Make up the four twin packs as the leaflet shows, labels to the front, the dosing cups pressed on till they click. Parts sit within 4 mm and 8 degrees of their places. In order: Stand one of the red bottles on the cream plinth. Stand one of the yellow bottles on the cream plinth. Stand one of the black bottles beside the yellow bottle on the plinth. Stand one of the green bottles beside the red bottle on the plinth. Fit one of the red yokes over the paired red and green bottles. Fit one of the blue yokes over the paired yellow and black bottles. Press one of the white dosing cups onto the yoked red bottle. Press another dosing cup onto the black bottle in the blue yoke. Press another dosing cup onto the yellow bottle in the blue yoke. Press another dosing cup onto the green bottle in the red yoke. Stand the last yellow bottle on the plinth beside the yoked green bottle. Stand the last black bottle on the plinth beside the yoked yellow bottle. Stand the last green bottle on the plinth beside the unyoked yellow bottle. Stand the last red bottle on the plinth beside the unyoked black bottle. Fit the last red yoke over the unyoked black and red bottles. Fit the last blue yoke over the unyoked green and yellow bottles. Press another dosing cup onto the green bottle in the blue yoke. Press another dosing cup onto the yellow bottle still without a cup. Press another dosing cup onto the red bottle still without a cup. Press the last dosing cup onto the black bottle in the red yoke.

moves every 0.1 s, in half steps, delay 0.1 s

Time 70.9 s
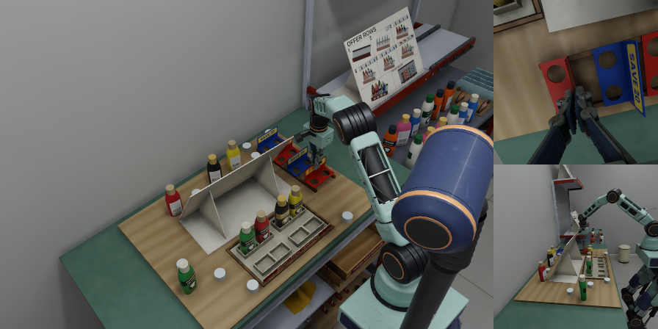C546 R550792534499600500434499575001e561683456

R478410445499498498500
R471412438499498498500
R464418435
R460422431497498499500
R451432429
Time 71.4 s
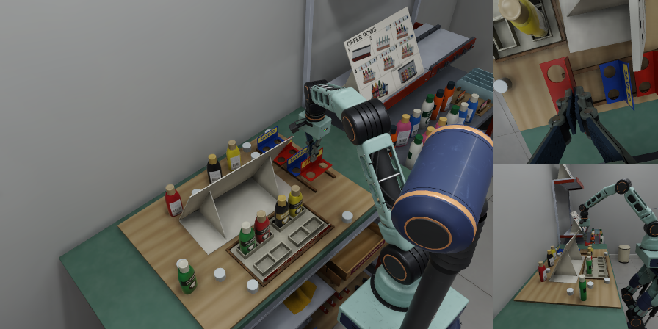C546 R544770520499600501433499574001e564668439

R440446429
R429464427
R422478424e489484452
R420492425
R419498426
